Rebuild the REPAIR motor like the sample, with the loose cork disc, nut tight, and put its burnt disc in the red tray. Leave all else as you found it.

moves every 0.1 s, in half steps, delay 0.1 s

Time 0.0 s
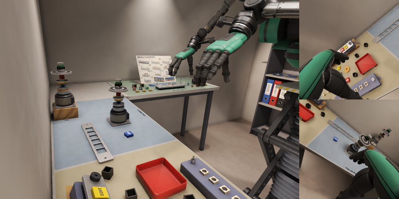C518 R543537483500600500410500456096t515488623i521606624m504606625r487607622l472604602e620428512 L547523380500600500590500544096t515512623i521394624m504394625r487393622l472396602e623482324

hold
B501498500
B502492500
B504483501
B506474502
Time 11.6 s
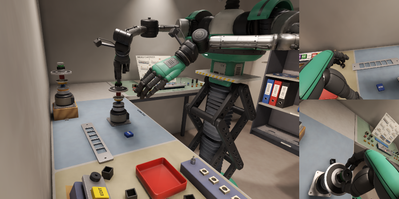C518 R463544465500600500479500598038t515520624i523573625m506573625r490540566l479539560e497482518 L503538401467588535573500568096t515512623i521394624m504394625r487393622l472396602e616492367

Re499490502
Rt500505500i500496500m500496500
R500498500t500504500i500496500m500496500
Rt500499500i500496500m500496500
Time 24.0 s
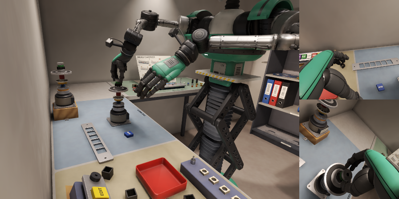C518 R463544465500600500438500579035t515522624i524572626m506572625r490540566l479539560e496471524 L503538401467587535573500568096t515512623i521394624m504394625r487393622l472396602e616492367

hold
Ri500494500m500495500
Rt499504500i500494500m500495500
Rt499499500i500494500m500495500
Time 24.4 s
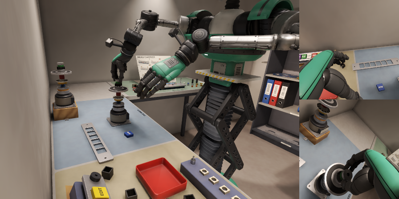C518 R462544465500600500438500578026t516526624i524566626m506567625r490540566l479539560e496471524 L503538401467587535573500568096t515512623i521394624m504394625r487393622l472396602e616492367

Rt500502500i500498500m500499500
Rt501509498i499496498m500497498r500500498l500500499
Rt501516495i498494497m499495497r500500497l501500497
R500500500500482500500t501518495i498492497m499493497
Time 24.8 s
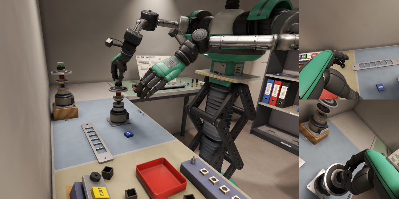C518 R462544465500600500438500578023t516527624i524565625m506566625r490540565l479539559e496471524 L503538401467588535573500568096t515512623i521394624m504394625r487393622l472396602e616492367

R500500500500442500500t501517495i499491497m499492497r500500497l501501497
R499498502498408499500i499490498r500500497l501500497e496472574
R501498502498392499500
R501498502498390499500r500500497l500500498
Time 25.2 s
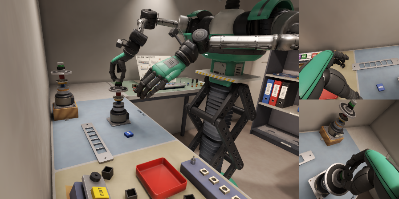C518 R462544465500600500407500536022t516527624i524564626m505565625r490540561l479539555e495467536 L503538401467587536573500568096t515512623i521394624m504394625r487393622l472396602e616492367

R500498500500390500500e511490598
R500498500500390500500r500501497l500500498
R502498501498390499500e519498584
R501498502498396499500t500517496r500501498l500501498
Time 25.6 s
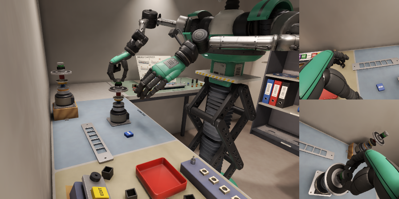C518 R462544465500600501405501470022t516527624i524564626m505565625r490541559l479539553e497466550 L503538401467588535573500568096t515512623i521394624m504394625r487393622l472396602e616492367

R501498502498406499500
R501500502498416499500
R500500500498422499500t499516495r500501499l500501499
R498498499498428499500
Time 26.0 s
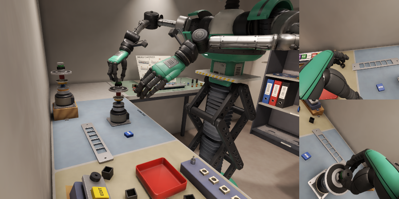C518 R463544465500600501447501415022t515528624i524565626m505565625r490541557l478541551e500467562 L503538401467587535573500568096t515512623i521394624m504394625r487393622l472396602e616492367

R498498499498430499500
R498498499498426499500t501516495r499501499l500501500e496556501
R498498499498418499500e491574487
R498498501498412499500
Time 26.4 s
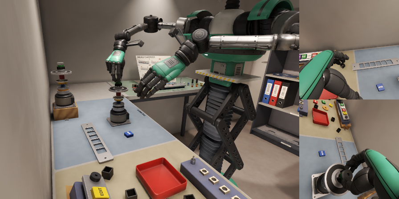C518 R463544465500600500496500400022t515527624i524564626m505565625r490543556l478542551e499477561 L503538401467588535573500568096t515512623i521394624m504394625r487393622l472396602e616492367

R498498501500402500500
R498498499500394500500
R498498499500390500500
R498498499500388500500
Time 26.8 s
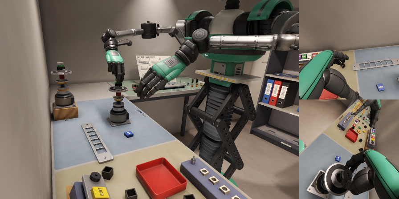C518 R463544465499600500561500421022t516528624i524565626m505565625r489543556l478542551e495484547 L503538401467588535573500568096t515512623i521394624m504394625r487393622l472396602e616492367

R498498499500388500500e495502366
R498498499502390499500
R498498499502390501500
R500500500502388501500t499515495i498489496m501492497
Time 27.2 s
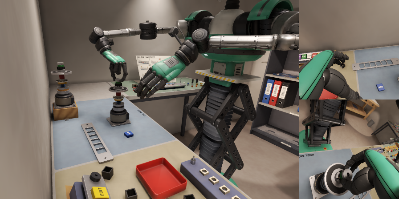C518 R462544465500600499599500486022t516528624i524565626m505565625r489543556l478542551e497485521 L503538401467588535573500568096t515512623i521394624m504394625r487393622l472396602e616492367

R500500500502388501500e542490377
R500498500504396501500
R498496499503432503500e522484450
R500498500
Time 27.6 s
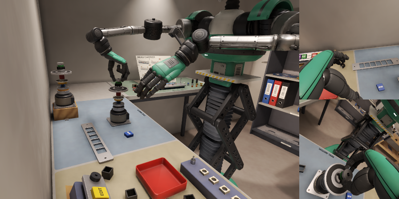C518 R463544465501600499587500550022t515527624i524564625m507565625r489543556l478542551e503483503 L503538401467587535573500568096t515512623i521394624m504394625r487393622l472396602e616492367

R500498500502494501500
hold
hold
hold
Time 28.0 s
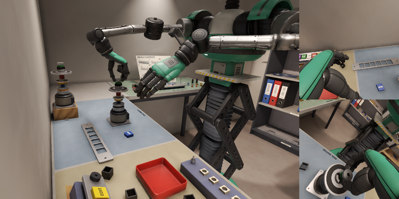C518 R462544465501600500585499552022t515527624i524564625m507566625r489543556l478542551e503483502 L503538401467588535573500568096t515512623i521394624m504394625r487393622l472396602e616492367

hold
R500498500499502502500t500512497i499493498m499494498
R501498498499506502500t500504499i500498499m500498499
R501498498500516500500t500499500i500501500m500501500
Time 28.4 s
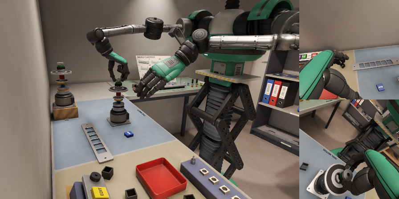C518 R462544465500600500586500550023t515527624i524565625m506566625r489543556l478542551e503482503 L503538401467588535573500568096t515512623i521394624m504394625r487393622l472396602e616492367

R500498500500532500500t500499500i500501500
R500498500500564500500t500498500i499502500m500501500
R499498502502596501500t500498500i500502500m500502500
R499500502500612500500t500496500i500503500m500504500e461488620
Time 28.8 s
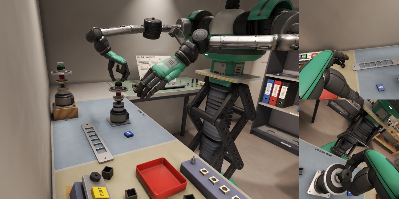C518 R463544465500600500599500512028t515525624i524568625m507568625r489543556l478542551e499483511 L503538401467587536573500568096t515512623i521394624m504394625r487393622l472396602e616492367

R499498502500616500500t500497500
R501498502498618499500t500499500i500503500r500498502l500499501e479478646
R502496501498618499500m500501500r500498506l501498505
R502496501498618499500t500500501m500501500r500500505l500499503
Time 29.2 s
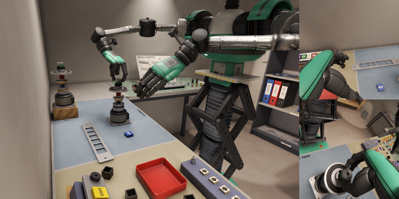C518 R462544465499600501577501436033t515523624i524571625m507571625r490541558l478541552e495479538 L503538401467587535573500568096t515512623i521394624m504394625r487393622l472396602e616492367

R502498501498616499500t500499501i500501500r500500503l501499505e515474618
R501500502498610499500r500500502l501499504
R502500501500602500500r500500502
R502500501499590502500r500500502l501499503e517452544 Le500502500
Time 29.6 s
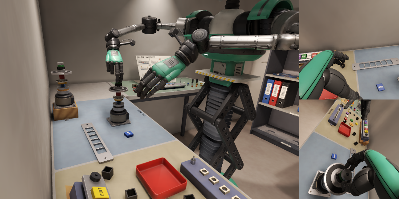C518 R462544465500600501511501401035t514522625i524572625m507572625r490541563l479539558e498473557 L503538401467587536573500568096t515512623i521394624m504394625r487393622l472396602e616492367

R502500499499576502500r500500502
R502500499500566500500r500500502l500500501
R502500501501562498500
R502500501500564500500r500499501e505466491
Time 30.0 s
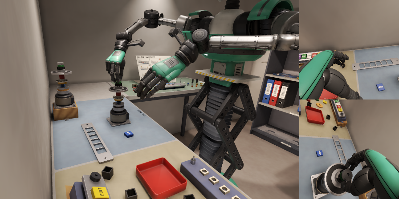C518 R462544465500600501468501405035t515522625i524572625m507572625r490541565l479539560e499465560 L503538401467587535573500568096t515512623i521394624m504394625r487393622l472396602e616492367

R502500501500564500500e501496498
R500498500500566500500r500499501e495526503
R498498499500574500500e491536495
R496500501499592502500
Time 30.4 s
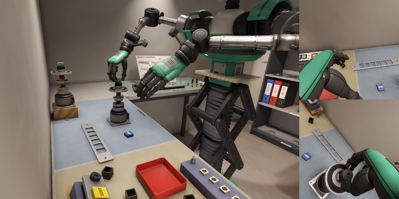C518 R463543465501600500426501433035t515522625i524572625m507572625r490540566l478539560e499464559 L503538401467587535573500568096t515512623i521394624m504394625r487393622l472396602e616492367

R498500499501608502500
R499496498501616502500
R499498498502618501500e482504400
R500502500502618501500
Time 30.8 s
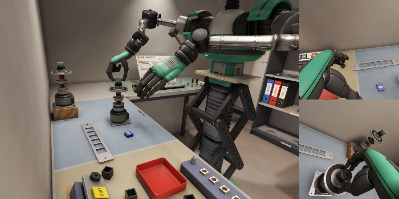C518 R462543465500600500400500494035t515522625i524572625m507572625r490540566l478539560e497466550 L503538401467588535573500568096t515512623i521394624m504394625r487393622l472396602e616492367

R500500500502616501500e494512393
R502502501502616499500e502510395
R502500499502600499500
R502500499502560499500
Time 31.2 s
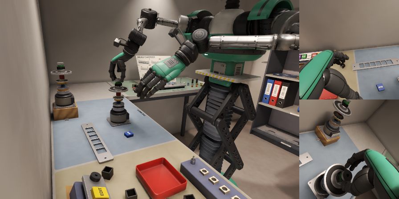C518 R462543465499600500431500573035t515522625i524572625m507572625r490540566l478539560e496469526 L503538401467588535573500568096t515512623i521394624m504394625r487393622l472396602e616492367

R502500501
hold
hold
Rt500503500i500498500m500498500
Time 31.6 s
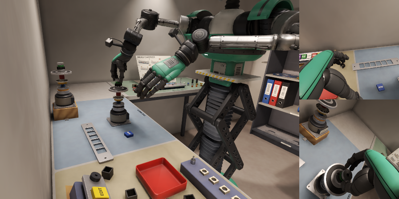C518 R462544465500600500438500579035t515522625i524572625m507572625r490540566l478539560e496470524 L503538401467588535573500568096t515512623i521394624m504394625r487393622l472396602e616492367

Rt500506500i500495500m500495500
Rt500506500i500495500
Rt500506500i500494500m500495500
Rt501500500i500494500m500495500
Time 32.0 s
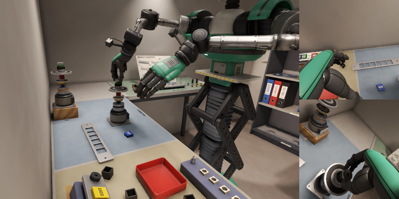C518 R463544465500600500438500579026t514526625i524567626m507567625r490540566l478539560e496470524 L503538401467587535573500568096t515512623i521394624m504394625r487393622l472396602e616492367

Ri500499500m500495500
Rt501508498i499497499m500498499
Rt501517496i499495498m499497498r500500497l501500498
R501500498500498500500t502522494i498492498m499494497
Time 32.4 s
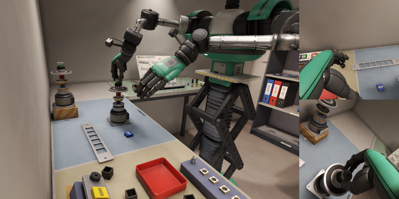C518 R462544465500600500438500579024t514526625i524565625m507565625r490540565l479539559e496470524 L503538401467588535573500568096t515512623i521394624m504394625r487393622l472396602e616492367

R500500500498466499500r500500497l501500497
R499500502498426499500i499491497m500492497r500500497l501500497e495476557
R499498504498398499500t502518495i499490497
R499498502500390500500r500500497l500500498
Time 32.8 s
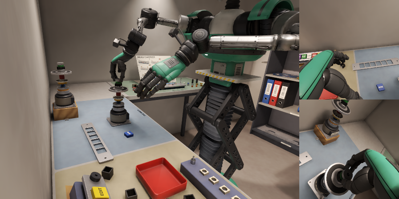C518 R463544465500600500411500546022t515528625i524565625m506565625r490540561l479539556e495467533 L503538401467587536573500568096t515512623i521394624m504394625r487393622l472396602e616492367

R500498500500390500500r500501497l500500498e507486597
R500498500498390499500
R500498500498390499500r500501497l500501498e516498592
R500498500498390499500
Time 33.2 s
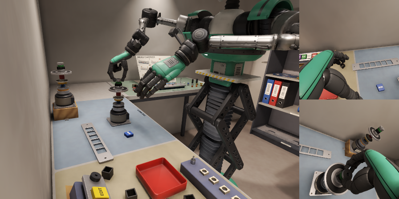C518 R462544465501600501404501472022t515528625i524565625m506565625r490540558l479539553e497465552 L503538401467587535573500568096t515512623i521394624m504394625r487393622l472396602e616492367

R500498500498400499500e517498559
R500498500498412499500t500518494r500501499l500501499
R500498500498420499500
R500498500498424499500
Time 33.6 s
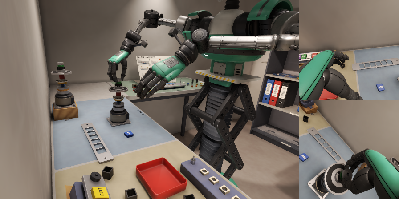C518 R462544465500600501440501420022t515528624i524565625m506565625r490541557l478541552e500465561 L503538401467588535573500568096t515512623i521394624m504394625r487393622l472396602e616492367

R501498498498426499500t500518495r500501499l500501499e498536514
R501498498498428501500e497560510
R500496500498422499500e493578496
R500496500498414499500e491572479
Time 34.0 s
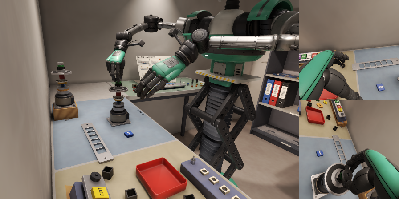C518 R462544465500600501487501401022t515528625i524565625m506565625r490542556l478542551e499475562 L503537401467587535573500568096t515512623i521394624m504394625r487393622l472396602e616492367

R500498500498404499500
R500498500498396501500
R501498498498390501500
R501498498500388500500
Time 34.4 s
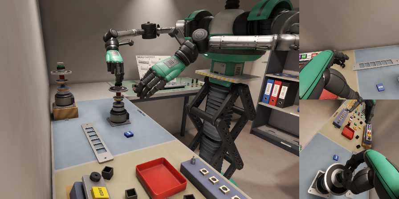C518 R462544465500600500554500416022t515528625i524565625m506565625r490542556l478542551e496485549 L503538401467588535573500568096t515512623i521394624m504394625r487393622l472396602e616492367

R501498498500388500500e492502371
R500498500500390500500
R500498500501390502500e511488360
R500498500501388502500
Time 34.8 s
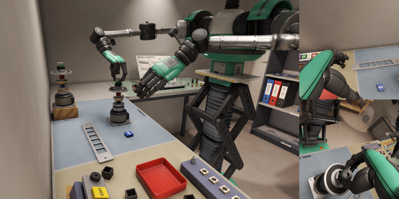C518 R462544465501600499597499476022t515528625i524565625m506565625r490542556l478542551e496485524 L503538401467588535573500568096t515512623i521394624m504394625r487393622l472396602e616492367

R500498500501392502500
R500498500501402502500e536492400
R500498500503414503500
R500498500503444503500
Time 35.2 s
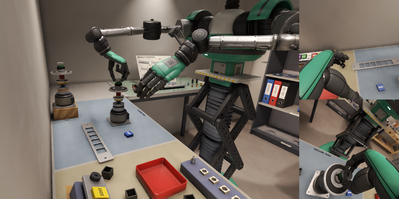C518 R463543465501600499590499543022t515528625i524565625m506565625r490542556l478542551e503484504 L503538401467588535573500568096t515512623i521394624m504394625r487393622l472396602e616492367

Rt499518494r499501500
R499498502
hold
hold
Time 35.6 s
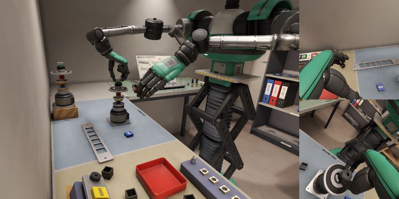C518 R463543465501600499586499552022t515528624i524565625m506564625r490543556l478542551e503483502 L503538401467588535573500568096t515512623i521394624m504394625r487393622l472396602e616492367

hold
Rt499509498i499496499m500497499
R500498500501504502500t500501500i500500501m500499500
R500498500501516502500t500499500i500501500m500501500
R498498501501534502500t500499500i500502500m500502500
R498500501501566502500t500499499i500502499m500503499e478490544
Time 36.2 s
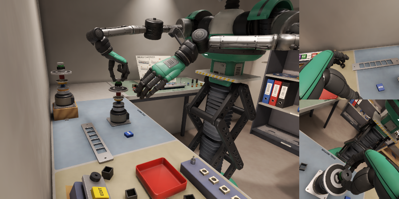C518 R463543465501600500589499545026t515525625i524566626m506565625r489543556l478542551e503483503 L503538401467588535573500568096t515512623i521394624m504394625r487393622l472396602e616492367

R498500501501596502500t500498500i500503500m500503500
R497498503502612501500t500496500i500505500m500505500r500498503l501498502
R497496503500616500500r501497504l500499503
R499496504500618500500t500498500r500498506l501498506e479480646
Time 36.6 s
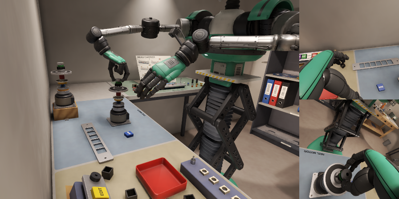C518 R462544465500600500598500482033t515522625i524570626m506570625r490542558l478541552e496481523 L503538401467587535573500568096t515512623i521394624m504394625r487393622l472396602e616492367

R501496502499618502500l500500504
R502498501500618500500i499500500r500500503
R502498501500616500500r500500502l500500502e515472618
R502498501500610500500r500500502
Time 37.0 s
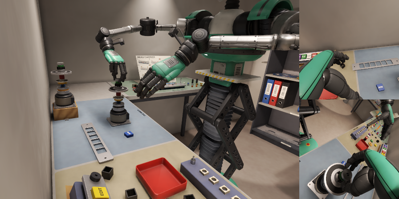C518 R462543465500600501555500416035t515521624i524572626m506571625r490540563l478540557e496476549 L503538401467587536573500568096t515512623i521394624m504394625r487393622l472396602e616492367

R502500501499604502500r500500502e521454574
R502500501499590502500r500500502l501500501
R502498501499574502500
R502498499499564502500e510440501
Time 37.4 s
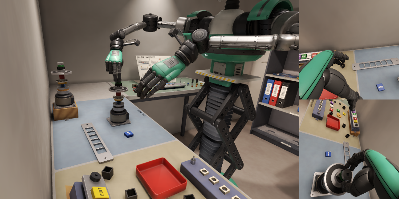C518 R462543465500600501490501400035t515521624i523572626m506571625r490540565l478540558e499467560 L503538401467588535573500568096t515512623i521394624m504394625r487393622l472396602e616492367

R502500501500562500500l500499501
R502500501500562500500e506458491
R502502501500564500500e501498502
R501500498500564500500e496522505
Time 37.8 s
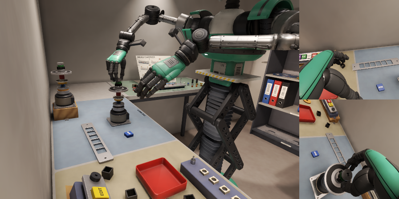C518 R463544465500600501450501413035t515521624i523572626m506571625r490540566l478539559e500460559 L503538401467587536573500568096t515512623i521394624m504394625r487393622l472396602e616492367

R498498499500568500500e492536500
R496498501500586500500
R496498501499606502500
R499498498501616502500
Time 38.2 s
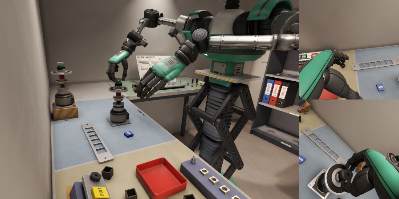C518 R463543465501600500418501443035t515521624i523572626m506571625r490540566l478539559e499465558 L503538401467588535573500568096t515512623i521394624m504394625r487393622l472396602e616492367

R501500498502618501500e483500404
R501500498502616501500
R500500500502616501500
R500500500502616499500e499516396
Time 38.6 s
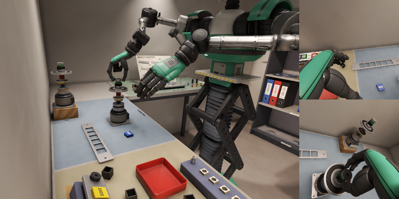C518 R462543465500600499404500530035t515521624i523572626m506571625r490540566l478539560e495467536 L503538401467588535573500568096t515512623i521394624m504394625r487393622l472396602e616492367

R502502501502608499500
R502500499502568499500e507504438
hold
R500498500500504500500
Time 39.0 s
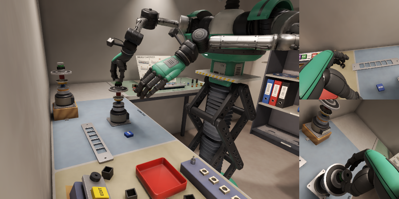C518 R462543465500600500438500579035t515521624i523572626m506571625r490540566l478539560e496468523 L503538401467587536573500568096t515512623i521394624m504394625r487393622l472396602e616492367

hold
hold
Rt500501500i500499500
Rt500506500i500494500m500496501
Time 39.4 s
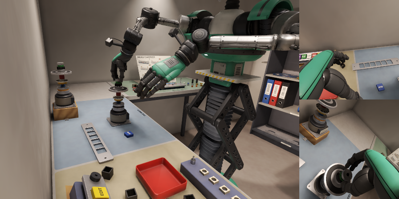C518 R462543465500600500439500579035t515521624i523572626m506571625r490540566l478539560e496468523 L503538401467588535573500568096t515512623i521394624m504394625r487393622l472396602e616492367

hold
Rt500505500i500494500m500495500
Rt500505500i500494500m500494500
Rt501500500i500499500m500494500
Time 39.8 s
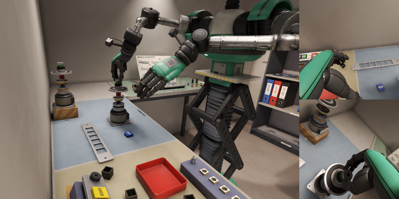C518 R462543465500600500438500579026t515526625i524566626m506567626r490540566l478539560e496468523 L503538401467587535573500568096t515512623i521394624m504394625r487393622l472396602e616492367

Rt500502499i500498499m500499499
Rt501509498i499495498m500497498r500500499l501500499
Rt501516496i499492498m500495497r500500497l501500497
Rt501514496i499493498
Rr500500497
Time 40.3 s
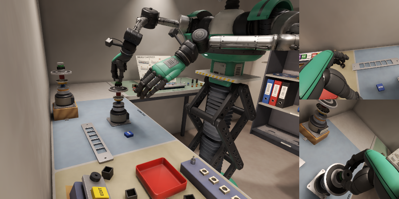C518 R462543465500600500438500579023t515527624i524565625m506565625r490540564l479539558e496468523 L503538401467588535573500568096t515512623i521394624m504394625r487393622l472396602e616492367

R499498502500474500500t501513497i499493498r500500497l501501497
R499498502500432500500m500494498
R499498502498402499500t501514497r500500497
R500498500498392499500r500501497l500500498e501478589
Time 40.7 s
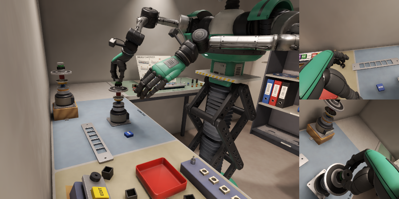C518 R462543465500600500418500557023t515527624i524564625m506565625r490540561l479540555e496466532 L503538401467587536573500568096t515512623i521394624m504394625r487393622l472396602e616492367

R500498500498390499500t501516496i499492498l500500498
R500498500500390500500t501518495i499491498m499493498r500501498e511488596
R500498500498390499500m499493497r500501498l500501498
R502498501498390499500e519498584
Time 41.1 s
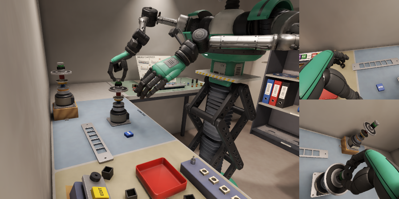C518 R462543465500600501401500485022t515528624i524564626m506565625r490541558l479540552e497464550 L503538401467587536573500568096t515512623i521394624m504394625r487393622l472396602e616492367

R502498501498398499500m500493497r500501499
R502498501498410499500
R500498500498418499500i498490497r499501499l500501500
R500498500498424499500
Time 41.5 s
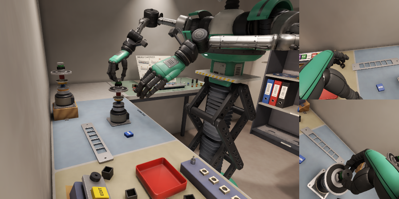C518 R463543465500600501428501431022t515528624i524565626m506565625r490542557l479541551e499464559 L503538401467588535573500568096t515512623i521394624m504394625r487393622l472396602e616492367

R500498500498430499500
R501496498498430499500e497552512 Le500500500
R498496499498424499500e495576505
R498496499498416499500e491582487
